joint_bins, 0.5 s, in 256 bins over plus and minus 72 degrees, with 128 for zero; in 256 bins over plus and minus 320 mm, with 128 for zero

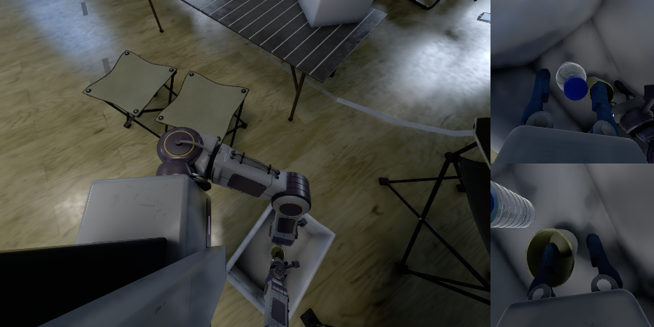R joints 45 5 37 46 -2 16 113, 334 -94 103, 38 25 -89, 55 -83 0, 40. L joints 82 -19 22 82 32 22 -163, 353 46 239, 39 1 -92, 0 -100 -1, 60. Torso joints 43. Base. Camera 164 56 1060, 3 36 -93, 100 -7 0

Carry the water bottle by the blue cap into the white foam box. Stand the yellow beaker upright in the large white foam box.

150 141 130 171 134 146 128 142 139 129 132 140 131 128 132 212 128 128 128 128
